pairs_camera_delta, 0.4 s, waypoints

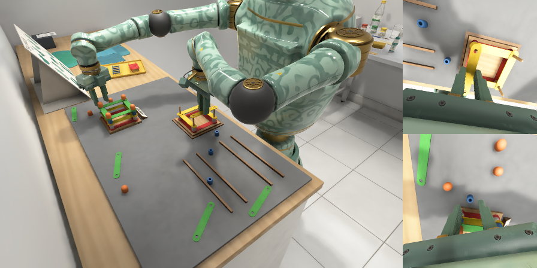R -390 -130 939, 2 78 63, 54 -54 65, 33. L 9 -85 827, 2 78 63, -58 -50 64, 17. Base. Camera 550, -2 -78 -63

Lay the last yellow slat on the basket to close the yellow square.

R: position x=+0 y=+0 z=+0 | L: position x=-1 y=+28 z=+23 rotation rx=+0.1 ry=-0.3 rz=+0.1 grip=-7 | base forward=+0 left=+0 turn_left=+0.0
